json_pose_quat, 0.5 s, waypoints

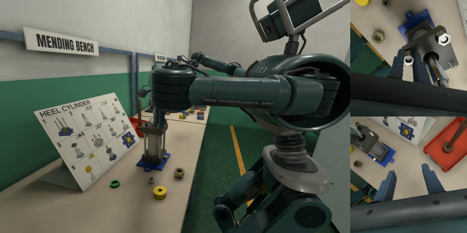R 468 -240 309, 45 45 -77, 71 -71 0, 49. L 458 64 194, 0 1 -100, 70 -71 -1, 17. Base. Camera 255 674 430, 22 -93 -30, -97 -24 5
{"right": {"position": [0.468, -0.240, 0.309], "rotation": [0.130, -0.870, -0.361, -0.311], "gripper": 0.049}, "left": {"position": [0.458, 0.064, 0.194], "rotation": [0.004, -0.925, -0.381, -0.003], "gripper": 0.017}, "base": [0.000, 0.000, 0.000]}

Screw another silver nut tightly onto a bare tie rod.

{"right": {"position": [0.468, -0.241, 0.309], "rotation": [0.134, -0.868, -0.358, -0.318]}, "left": {"position": [0.458, 0.063, 0.192], "rotation": [0.005, -1.000, -0.029, 0.000], "gripper": 0.000}}
